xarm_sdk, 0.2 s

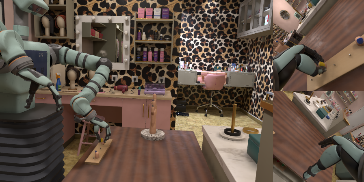R 324 -367 291, 0 0 -100, 100 0 0, 81, tips 13 -10 103, 18 89 104, 3 90 105. L 403 4 48, 7 1 -100, -98 -17 -7, 10, tips 13 -26 104, 20 -48 105, 5 -49 105. Base. Camera 669 -958 443, -11 98 -15, 99 12 3
right.set_servo_cartesian([323.8, -366.9, 291.0, -179.9, -0.2, 90.0])
right.set_gripper_position(850)
right.move_thumb(12.6, -10.3, 103.3)
right.move_index(17.8, 89.0, 104.3)
right.move_middle(3.4, 89.6, 105.3)
left.set_servo_cartesian([402.8, 4.5, 48.3, -176.0, 0.2, -80.2])
left.set_gripper_position(108)
left.move_thumb(12.9, -26.0, 104.3)
left.move_index(20.3, -48.5, 105.3)
left.move_middle(5.0, -49.1, 105.2)
base.move(0.0, 0.0, 0.0)

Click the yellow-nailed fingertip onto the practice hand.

right.set_servo_cartesian([323.7, -366.7, 291.1, -179.9, -0.1, 90.0])
left.set_servo_cartesian([422.2, 4.6, 67.8, -176.1, 0.2, -85.2])
left.set_gripper_position(0)
left.move_thumb(14.2, -38.7, 100.0)
left.move_index(18.4, -42.4, 102.9)
left.move_middle(5.0, -43.1, 102.3)
base.move(0.0, -0.2, 0.0)
